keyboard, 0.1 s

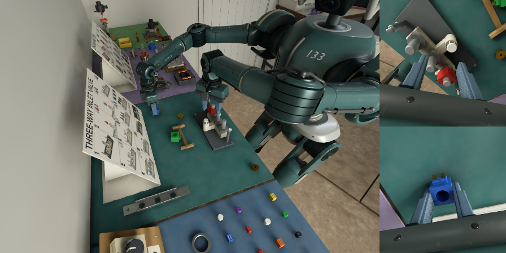R -188 596 702, 0 100 0, 30 0 -95, 31. L 72 496 580, 4 100 6, -83 0 56, 48. Base. Camera 617, -2 71 70, 100 3 0

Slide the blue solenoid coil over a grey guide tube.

R> d1 r3 s1 x6 L> a4 f3 s14 i1 q8
